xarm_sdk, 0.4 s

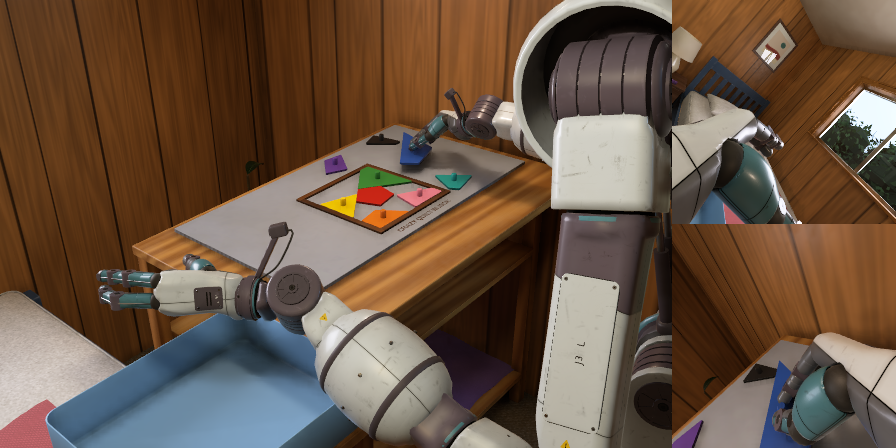R 693 -637 61, 74 27 -62, 31 -95 -5, 0, tips 21 44 153, 24 73 155, 9 54 86. L 632 385 239, 95 -26 -18, -29 -94 -16, 119, tips 21 14 152, 30 -130 154, 6 -130 154. Base. Camera -173 1083 865, 48 -73 -48, -85 -53 -4
right.set_servo_cartesian([693.2, -637.4, 60.9, -175.8, -51.9, 14.7])
right.set_gripper_position(0)
right.move_thumb(21.0, 44.0, 152.7)
right.move_index(24.0, 72.8, 154.6)
right.move_middle(9.0, 53.5, 86.0)
left.set_servo_cartesian([632.1, 385.0, 238.7, -138.1, -76.1, -58.1])
left.set_gripper_position(850)
left.move_thumb(21.4, 13.5, 151.9)
left.move_index(29.9, -129.6, 153.6)
left.move_middle(5.8, -130.1, 154.5)
base.move(0.0, 0.0, 0.0)

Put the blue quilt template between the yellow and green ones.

right.set_servo_cartesian([714.0, -563.8, 78.7, -175.5, -51.8, 5.3])
right.move_thumb(23.3, 56.6, 148.9)
right.move_index(25.8, 59.8, 149.9)
right.move_middle(9.0, 53.5, 80.9)
left.set_servo_cartesian([632.0, 385.2, 238.5, -138.2, -76.1, -58.1])
base.move(-0.1, 0.0, 0.0)
